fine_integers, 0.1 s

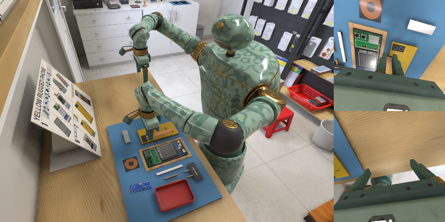R 467 -228 149, 0 0 -100, 0 -100 0, 110. L 540 99 67, 0 1 -100, 0 -100 -1, 15. Base. Camera 686 598 667, -30 -68 -67, -92 38 3
46746,-22785,14899,31405,1,-31,11000,54008,9875,6669,-31343,31,27,1513,0,0,0

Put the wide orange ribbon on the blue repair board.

46739,-22786,14905,31415,8,-20,11000,54004,4596,6107,-31393,90,-32,13,15,5,0
